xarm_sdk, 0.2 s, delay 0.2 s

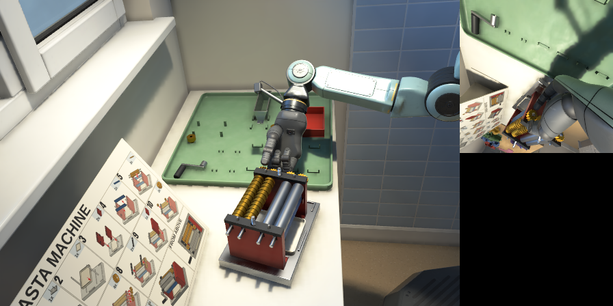R 404 468 114, -53 85 0, 0 0 -100, 14, tips 19 33 148, 21 81 150, 8 52 90, -13 49 80. Base. Camera -211 913 720, 70 -40 -59, -56 -82 -11
arm.set_servo_cartesian([404.4, 468.0, 114.0, -90.0, 0.0, 31.9])
arm.set_gripper_position(107)
arm.move_thumb(19.3, 32.8, 148.3)
arm.move_index(20.6, 80.6, 149.7)
arm.move_middle(8.3, 52.1, 89.5)
arm.move_ring(-13.3, 48.5, 79.6)
base.move(0.0, 0.0, 0.0)

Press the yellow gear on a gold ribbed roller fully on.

arm.set_servo_cartesian([402.6, 470.2, 113.9, -90.0, 0.0, 31.8])
arm.set_gripper_position(95)
arm.move_thumb(19.3, 35.3, 148.3)
arm.move_index(20.5, 79.1, 149.7)
arm.move_middle(8.3, 52.1, 89.7)
arm.move_ring(-13.2, 48.5, 79.8)
